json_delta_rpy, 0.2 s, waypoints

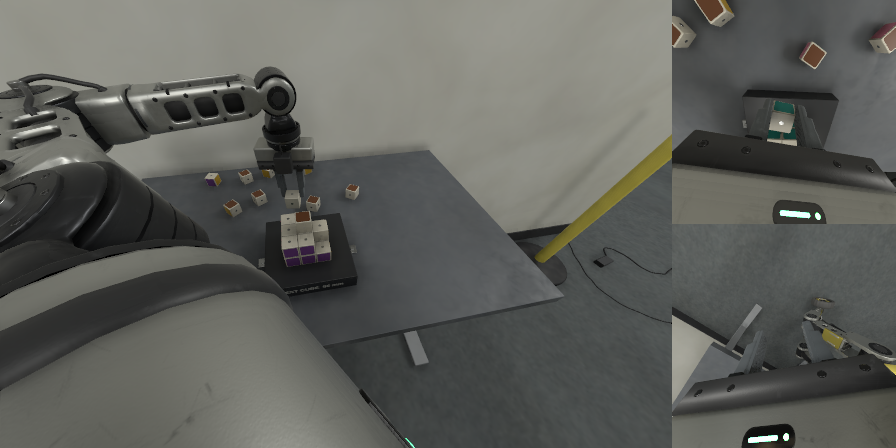R 339 -325 1011, 0 0 -100, -94 -34 0, 51. L 313 424 917, 1 0 -100, 72 -69 0, 30. Base. Head 46 47. Camera 95 57 1248, 48 49 -73, 72 -70 0

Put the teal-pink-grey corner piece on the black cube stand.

{"right": {"position": {"x": 0.1, "y": 0.0, "z": 0.0}}, "left": {"position": {"x": -28.9, "y": -4.6, "z": -4.2}, "rotation": {"roll": -0.2, "pitch": 0.5, "yaw": 9.6}, "grip": 0.18}, "base": {"forward": 0.0, "left": 0.1, "turn_left": 0.0}}
